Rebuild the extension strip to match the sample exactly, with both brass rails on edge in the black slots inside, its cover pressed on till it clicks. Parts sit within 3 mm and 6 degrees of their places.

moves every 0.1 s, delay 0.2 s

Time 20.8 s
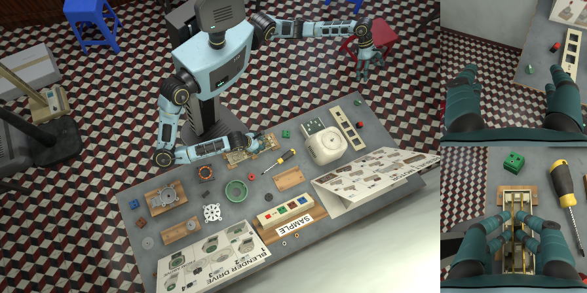C570 R549799363557579524540499409012t519485631i519514631m481513631r481488630e443765338 L684769444543574449424500435112t519566631i519434631m481434631r481566631e593757497

R510459493501503498500m500520499r500472499
R522455485502505497500m500506500r500493500
R533456479502506497500m500498500r500505500
R538458476502506496500r500509501
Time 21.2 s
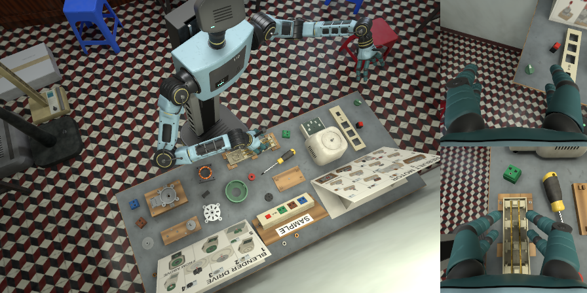C570 R552788361558578523538499407041t519472631i519528631m481533630r481461630e446763335 L684769444543574449424500435112t519566631i519434631m481434631r481566631e593757497

R538461476502506496500
R535465478501505496500r500504500
R529471482501505497500
R522478486501504497500
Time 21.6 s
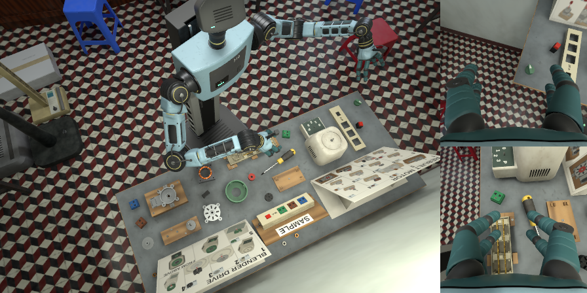C570 R564775353562575521532500405042t519471631i519529631m481530631r481470631e459761333 L684769444543574449424500435112t519566631i519434631m481434631r481566631e593757497

R513486491
hold
hold
hold
